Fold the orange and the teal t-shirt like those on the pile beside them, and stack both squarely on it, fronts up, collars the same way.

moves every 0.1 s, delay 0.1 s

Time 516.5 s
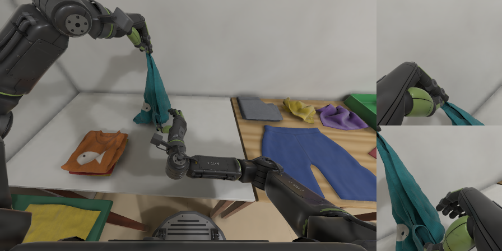C548 R474595348437532571563468571061t515509624i521584625m504584625r487585622l473587609e562607295 L465539372519588544465548419000t512452623i521452625m501448626r487453622l472451609e390547298

R503486503e501493507
R503485504e501491508
R503485505
R503487506
R502491503
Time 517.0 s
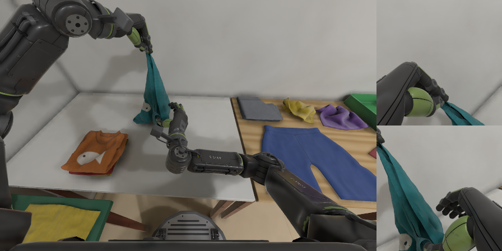C548 R475588350437532571563468571061t515509624i521584625m504584625r487585622l473587609e562604297 L465539372519588544465548419000t512452623i521452625m501448626r487453622l472451609e390547298

R502496500
R501499499
hold
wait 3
R500497503
R499495507
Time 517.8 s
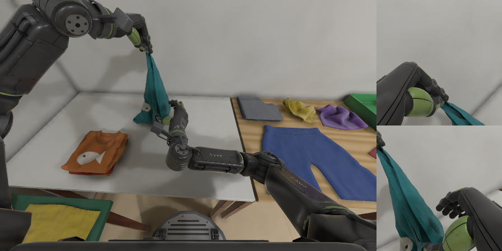C548 R475587351437532571563468571061t515509624i521584625m504584625r487585622l473587609e562603298 L465539372519588544465548419000t512452623i521452625m501448626r487453622l472451609e390547298

R498494511
R498494513
R499495513e498493506
R499497514e499493506
R499499515e499495504
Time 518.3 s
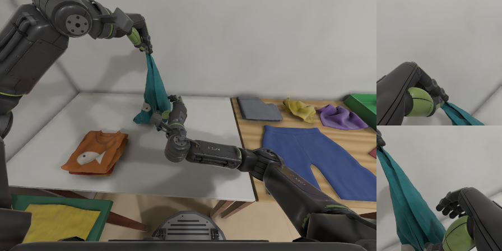C548 R474585358437532571563468571061t515509624i521584625m504584625r487585622l473587609e561600300 L465539372519588544465548419000t512452623i521452625m501448626r487453622l472451609e390547298

R500499515e499496503
R502500514e500496503
R503501513
R505501511
R505501508
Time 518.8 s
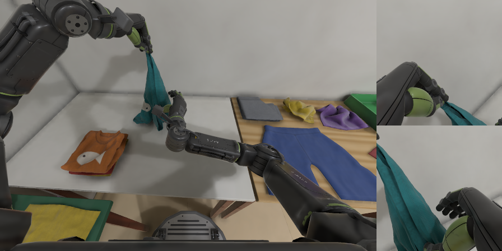C548 R474585366437532571563468571061t515509624i521584625m504584625r487585622l473587609e561598302 L465539372519588544465548419000t512452623i521452625m501448626r487453622l472451609e390547298

R504500504
hold
hold
hold
hold
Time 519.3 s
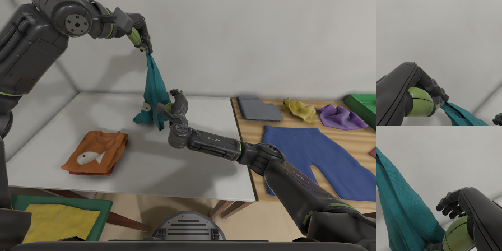C548 R475586369437532571563468571061t515509624i521584625m504584625r487585622l473587609e562598302 L465539372519588544465548419000t512452623i521452625m501448626r487453622l472451609e390547298

hold
hold
hold
hold
hold
hold
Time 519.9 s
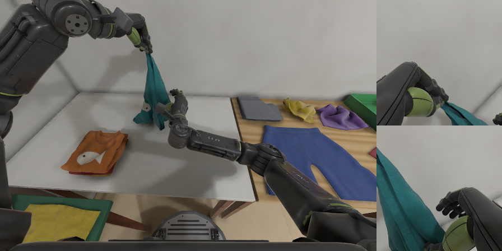C548 R475586369437532571563468571061t515509624i521584625m504584625r487585622l473587609e562598302 L465539372519588544465548419000t512452623i521452625m501448626r487453622l472451609e390547298

hold
hold
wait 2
R498500497
R496502496
R496504495
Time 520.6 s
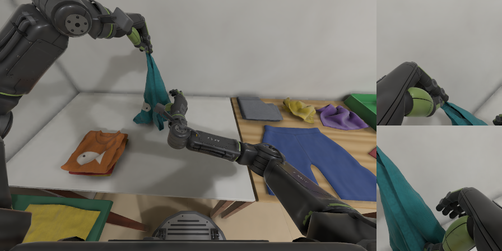C548 R474586368437532571563468571061t515509624i521584625m504584625r487585622l473587609e561598302 L465539372519588544465548419000t512452623i521452625m501448626r487453622l472451609e390547298

R496505494
R498506494
R500507495
R502507496
R502507496e502501499
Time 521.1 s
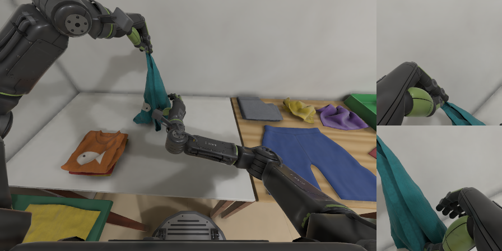C548 R473590366437532571563468571061t515509624i521584625m504584625r487585622l473587609e560600300 L465539372519588544465548419000t512452623i521452625m501448626r487453622l472451609e390547298

R502507497
R502506498
hold
R501500498
hold
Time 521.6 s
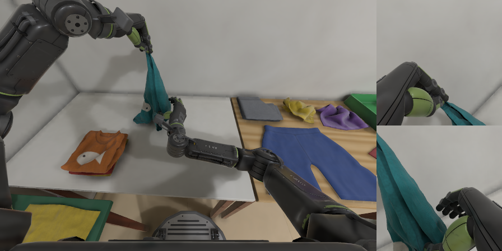C548 R473594365437532571563468571061t515509624i521584625m504584625r487585622l473587609e561601299 L465539372519588544465548419000t512452623i521452625m501448626r487453622l472451609e390547298

hold
hold
hold
R501498499
R502498499
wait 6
R502501500
R503504500
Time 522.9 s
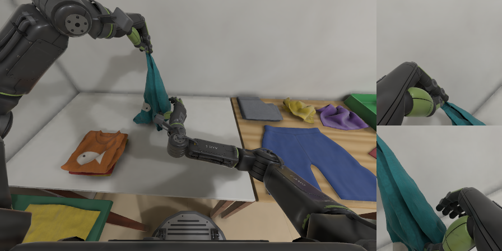C548 R473594365437532571563468571061t515509624i521584625m504584625r487585622l473587609e561602299 L465539372519588544465548419000t512452623i521452625m501448626r487453622l472451609e390547298

R504505500
R505506500
R506506499
R506506498
R505505498
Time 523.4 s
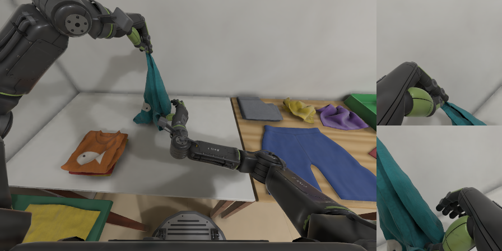C548 R475597365437532571563468571061t515509624i521584625m504584625r487585622l473587609e563603298 L465539372519588544465548419000t512452623i521452625m501448626r487453622l472451609e390547298

R505504498
hold
hold
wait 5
R500499498t500507500i500495500m500495500r500495500l500496500
R499500498
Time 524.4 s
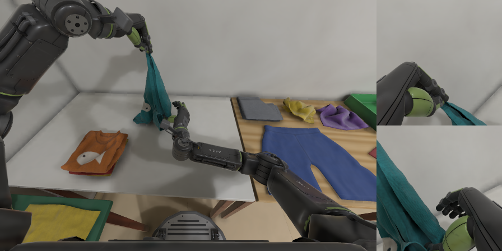C548 R477599365437532571563468571060t515509624i521584625m504584625r487585622l473587609e564604297 L465539372519588544465548419000t512452623i521452625m501448626r487453622l472451609e390547298

R499500497i500495500m500495500r500495500l500496500
R499500497t500505500i500495500m500495500r500495500l500497500
R499500497i500495500m500495500r500495500l500496500
R499500497t500503500i500495500m500495500r500495500
R499500497t500503500i500495500m500495500r500495500l500496500
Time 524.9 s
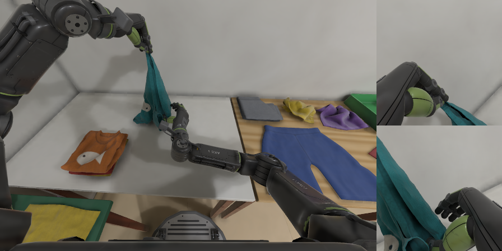C548 R476600364437532571563468571043t515518624i521576625m504576625r487576622l473580609e564604296 L465539372519588544465548419000t512452623i521452625m501448626r487453622l472451609e390547298

R499500497t500503500i500495500m500495500r500495500l500496500e499498502
R499500498t500503500i500495500m500495500r500495500l500496500
R499500498t500503500i500495500m500495500r500495500l500496500
R499500497t500503500i500495500m500495500r500495500l500496500
R499500497t500503500i500495500m500495500r500495500l500496500
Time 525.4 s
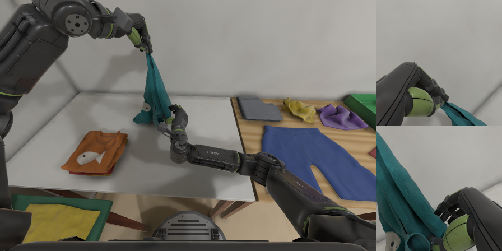C548 R475600363437532571563468571032t515522624i521568625m504568625r487569622l472574609e563604297 L465539372519588544465548419000t512452623i521452625m501448626r487453622l472451609e390547298

R499499498t500504500i500495500m500495500r500495500l500496500
R499500498i500495500m500495500r500495500l500495500
R499500497t499504500i500495500m500495500r500495500l500495500
R499500497t499504500i500495500m500495500r500495500l500495500
R499500497t500504500i500495500m500495500r500494500l500494500
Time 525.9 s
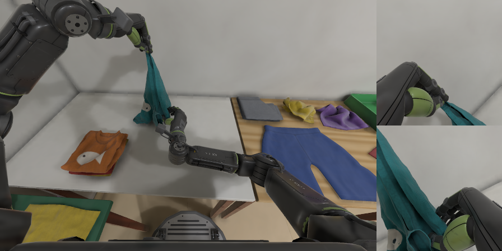C548 R473601362437532571563468571020t515526624i521561625m504561625r487561622l472567610e562605296 L465539372519588544465548419000t512452623i521452625m501448626r487453622l472451609e390547298

R499500497t500504500i500495500m500495500r500494500l500494500
R499500497t500504500i500495500m500495500r500494500l500494500
R499500497t500504500i500494500m500494500r500494500l500494500
R499500497t500504500i500494500m500494500r500494500l500494500
Rt500505500i500494499m500494499r500494500l501494500
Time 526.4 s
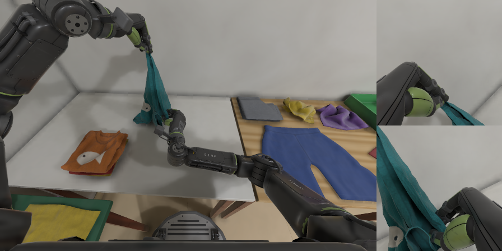C548 R473601361437532571563468571006t515532624i521553626m504553626r487552622l472558610e561605296 L465539372519588544465548419000t512452623i521452625m501448626r487453622l472451609e390547298

R500499498t500505500i500494498m500494499l501494500
Rt500505500m500496500l500494500
Rt500505500
Rt500506500
Rt500507499
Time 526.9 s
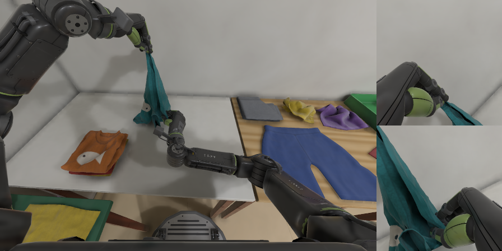C548 R472602361437532571563468571000t515536625i522550625m504547626r487547622l472550610e561606296 L465539372519588544465548419000t512452623i521452625m501448626r487453622l472451609e390547298

Rt500505499i499499500
Rt501517494i499492497m500495497
Rt503530487i498485494m501492495
Rt505539479i497480490m501489493
Rt505537480i497480490
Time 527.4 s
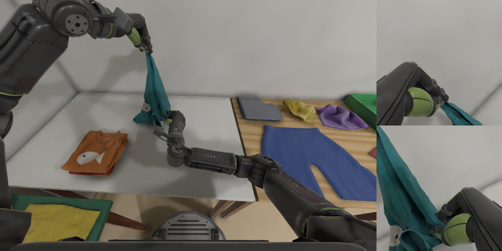C548 R472601361437532571563468571000t515540625i522550626m504547626r487547622l472549610e561606296 L465539372519588544465548419000t512452623i521452625m501448626r487453622l472451609e390547298

hold
hold
hold
hold
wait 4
R506496499500498495500
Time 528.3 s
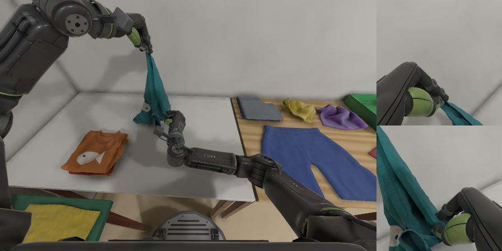C548 R472601361437532571563468571000t515541624i521550626m506548626r487547622l472549610e561606296 L465539372519588544465548419000t512452623i521452625m501448626r487453622l472451609e390547298

R511494500500496490500 L502497498
R514492500500495489500 L502496498
R515492499500495489500e521484508 L502496498501500500500
R515491499500495488500 L501496498
R515490500500495488500 L500496498
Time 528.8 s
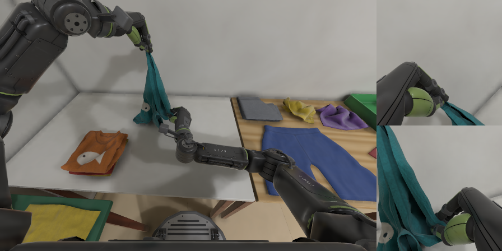C548 R478599360439544566550457575000t515541624i521550626m506548626r487547622l472549610e569601298 L465539372519588544465548420000t512452623i521452625m501448626r487453622l472451609e390547298

R517488500500495489500 L501496497
R518487500500495489500 L501495497
R519487500500495490500 L502495497
R519486500501495490500e523478504 L501495498
R519485500501495489500e523475504 L501495498501500500500
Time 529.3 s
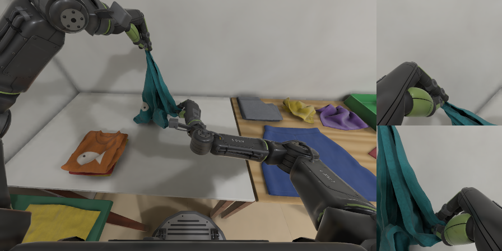C548 R488594361444556560533449579000t515542624i521550626m506548626r487547622l472549610e581591301 L465537371519588544465548420000t512452623i521452625m501448626r487453622l472451609e390546298

R519483500500495489500 L501495498
R520481500500496490500 L501495497
R519482500500496491500 L501495497
R511489500
R504496499500499498500
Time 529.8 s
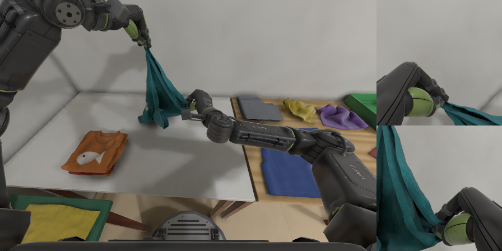C548 R498585361450566556516443581000t515542624i521550626m506548626r487547622l472549610e593578301 L465535370519587545466549420000t512452623i521452625m501448626r487453622l472451609e390545298

hold
hold
hold
hold
L501498498
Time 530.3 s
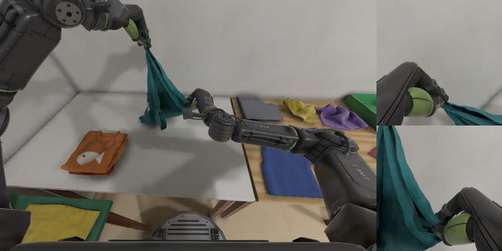C548 R498585361451567556515443581000t515542624i521550626m506548626r487547622l472549610e594577301 L465535370519587545465549420000t512452623i521452625m501448626r487453622l472451609e390545298

R500500500
hold
R500499499 L501499499
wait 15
R509490500500498496500 L501497498
R517482500500497492500 L501495497
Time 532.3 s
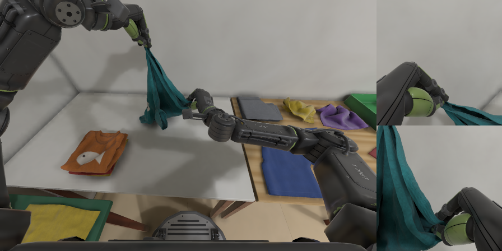C548 R498585361451567556515444581000t515542624i521550626m506548626r487547622l472549610e593577301 L465535370519587545465549420000t512452623i521452625m501448626r487453622l472451609e390545298

R520477500500496490500e519471496 L501494497501500499500
R519477500500496490500e519471495 L501494497
R518476501501496491500e516472494 L501495497
R517476501500496491500 L501495497
R517475501500496491500 L501494498
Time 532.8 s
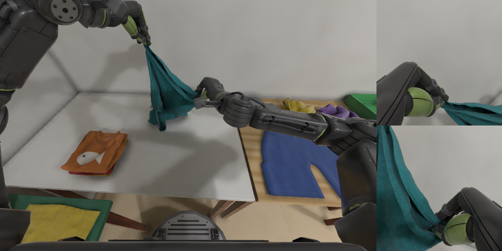C548 R508575362459574553500442581000t515542624i521550626m506549626r487547622l472549610e603564299 L465533370520587546466550420000t512452623i521452625m501448626r487453622l472451609e390544298

R516474501500496492500 L500494498501500500500
R515474502500496492500 L500494497
R514473502500496492500 L500494497
R513473501500497492500i497479490 L500495497
R513473501501497492500e506479493 L500495497
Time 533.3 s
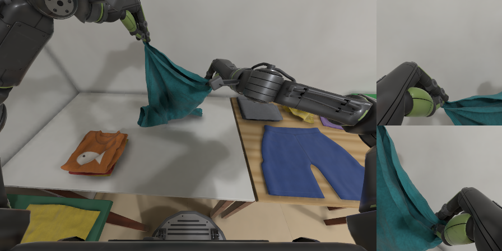C548 R517562363468580550484443581000t515543623i521551626m506548626r487547622l472549610e608551294 L465530369520586546466551421000t512452623i521452625m501448626r487453622l472451609e391543298

R512474502501497493500e503479494 L500495497501500500500
R510474501500497493500 L501495498
R509474501500497494500 L500495498
R508474501500498495500 L500495497
R507475501500498495500 L500495497
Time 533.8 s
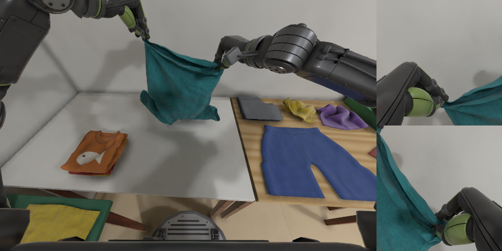C548 R523548364476584549472446579000t515543623i522550626m506549626r487547622l472549610e610540291 L465528368520586547466551421000t512452623i521452625m501448626r487453622l472451609e391542298

R506476501500498496500 L500495498
R506477501500499498500 L500495498501500500500
R505478501 L500496498
R504479501e498490499 L500496498
R503480501e497489499 L500496498
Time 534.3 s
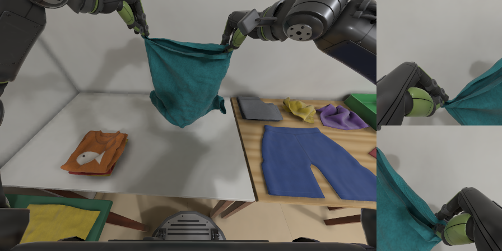C548 R527536365480585548467448579000t515543623i522550626m506549626r487547622l472549610e609534291 L466526367520586548466552422000t512452623i521452625m501448626r487453622l472451609e391541298

R503481501 L500497498
R502483500 L500497498500500499500
R502484500 L500496498
R502486500 L500497498
R501491500 L500498498
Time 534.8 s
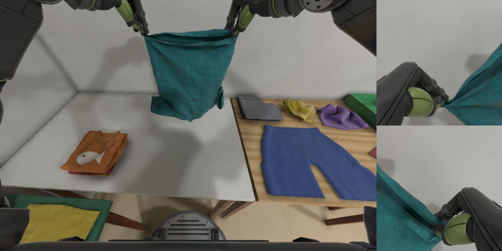C548 R528526366480585548467448579000t515543623i522550626m506549626r487547622l472549610e608529290 L466524367521585548466552421000t512452623i521451625m501448626r487453622l472451609e391540298

hold
hold
hold
hold
hold
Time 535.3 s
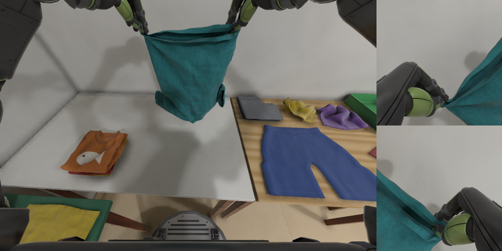C548 R528524367480585548467448579000t515543623i522550626m506549626r487547622l472549610e607529291 L466524367521585547466552421000t512452623i521451625m501448626r487453622l472451609e391540298

L499499499
hold
hold
hold
hold
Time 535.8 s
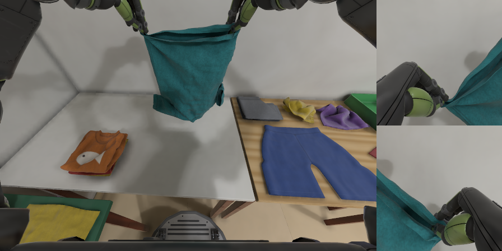C548 R528524367480585548467448579000t515543623i522550626m506549626r487547622l472549610e607529291 L465524367521585548466552421000t512452623i521451625m501448626r487453622l472451609e391540298

hold
hold
hold
hold
hold
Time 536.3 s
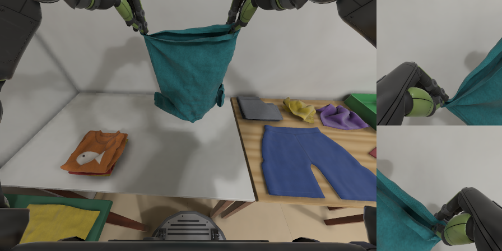C548 R528524367480585548467448579000t515543623i522550626m506549626r487547622l472549610e607529291 L465524367521585547466552421000t512452623i521451625m501448626r487453622l472451609e391540298

hold
hold
hold
hold
hold
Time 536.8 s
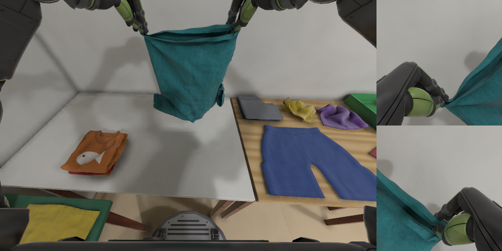C548 R528524367480585548467448579000t515543623i522550626m506549626r487547622l472549610e607529291 L465524367521585547466552421000t512452623i521451625m501448626r487453622l472451609e391540298

hold
hold
hold
hold
R500499495500499500500 L499498495501501500500
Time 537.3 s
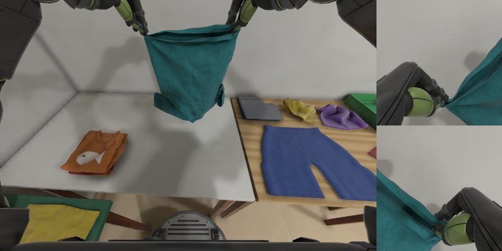C548 R528524367480585548467448579000t515543623i522550626m506549626r487547622l472549610e607529291 L465524367521585547466552421000t512452623i521451625m501448626r487453622l472451609e391540298

R500500491500498500500 L498498491501502500500
R501500489501498500500 L498498489500502500500e494497494
R501501487501497500500 L499497487500503500500
R501501486500497500500 L498497486500503500500
R501502485499497500500 L498497485500503500500
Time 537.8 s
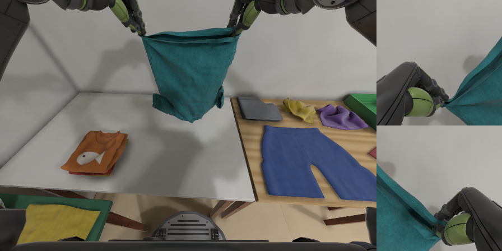C548 R528525362478585548464447577000t515543623i522550626m506549626r487547622l472549610e610530289 L465524362523585547463552423000t512452623i521451625m501448626r487453622l472451609e388540296

R502501484500497500500 L498497484500503500500
R501501484500496500500 L497497484500504500500
R501501484500496500500 L497497484500504500500
R501501484500497500500 L497497484500503500500
R501501486500497500500 L498497486500503501500
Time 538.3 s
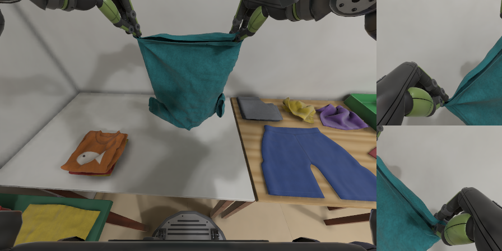C548 R529526354475585546459448575000t515543623i522550626m506549626r487547622l472549610e614532285 L463523354526585546459553426000t512452623i521451625m501448627r487453622l472451609e385541292

R501501487500497500500 L498497487500503501500t508472483
R501500489500497500500 L498497489500502500500t508473484
R500500491 L499498491500502499500
R500500494 L499499494
hold
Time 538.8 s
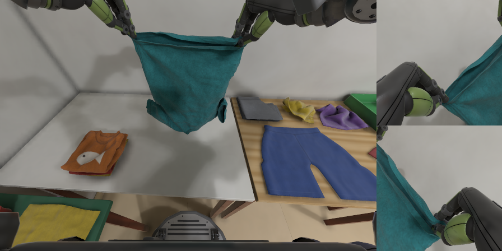C548 R529527348473585545456447573000t515543623i522550626m506549626r487547622l472549610e616533282 L463522349528585545455553428000t512449621i521454624m501449626r487453622l472451609e382541289

hold
hold
hold
R500499499500499500500 L500498499
hold
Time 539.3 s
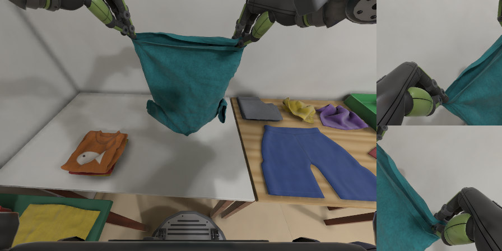C548 R529527348473585545456448573000t515543623i522550626m506549626r487547622l472549610e616533282 L463522348528585544455553428000t512449621i521454624m501449626r487453622l472451609e382541289

hold
B498500500
B489500500
B474500500
B460500500
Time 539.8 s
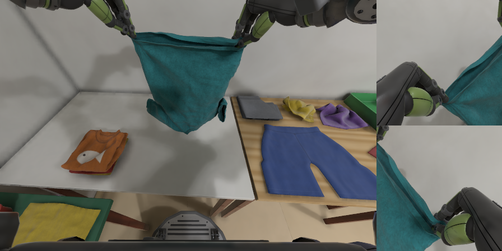C548 R529528348473586544456448573000t515543623i522550626m506549626r487547622l472549610e616533281 L463522348528585544455552427000t512449621i521454624m501449626r487453622l472451609e382541288

B455500500
B460500500
B473500500
R500504510
hold
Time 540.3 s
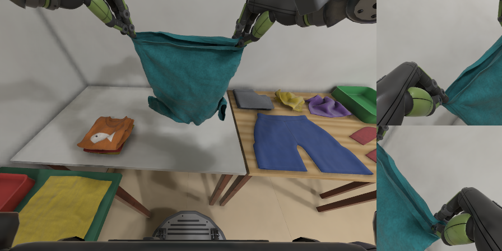C547 R529526349473585546456447572000t515543623i522550626m506549626r487547622l472549610e616534286 L463521349528585545455553428000t512449621i521454624m501449626r487453622l472451609e382541293

hold
hold
hold
hold
hold
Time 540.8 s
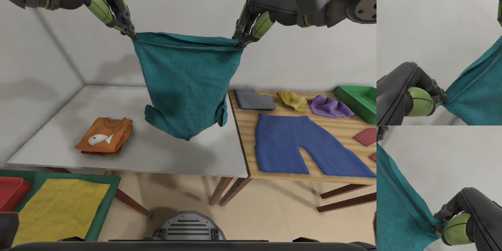C548 R529527348473585545456448573000t515543623i522550626m506549626r487547622l472549610e617533281 L463522348528585544455553428000t512449621i521454624m501449626r487453622l472451609e382541289

hold
L500501502
hold
L500498498
hold
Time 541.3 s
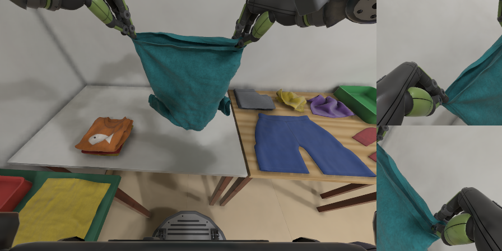C548 R529528348473585545456448573000t515543623i522550626m506549626r487547622l472549610e616533281 L463522348528585544455552428000t512449621i521454624m501449626r487453622l472451609e382541289

hold
hold
hold
hold
hold
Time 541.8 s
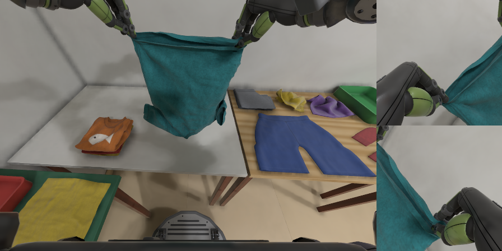C548 R529527348473585545456448573000t515543623i522550626m506549626r487547622l472549610e616533282 L463522348528585544455553428000t512449621i521454624m501449626r487453622l472451609e382541289

hold
hold
hold
hold
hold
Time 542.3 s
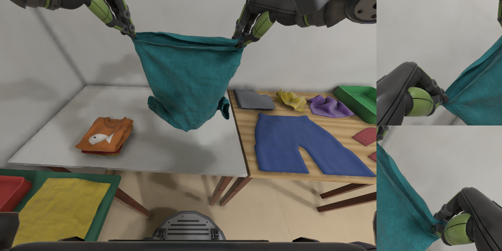C548 R529527348473585545456448573000t515543623i522550626m506549626r487547622l472549610e616533282 L463522348528585544455553428000t512449621i521454624m501449626r487453622l472451609e382541289

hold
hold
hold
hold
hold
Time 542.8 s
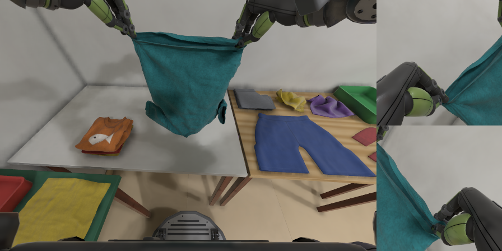C548 R529527348473585545456448573000t515543623i522550626m506549626r487547622l472549610e616533282 L463522348528585544455553428000t512449621i521454624m501449626r487453622l472451609e382541289

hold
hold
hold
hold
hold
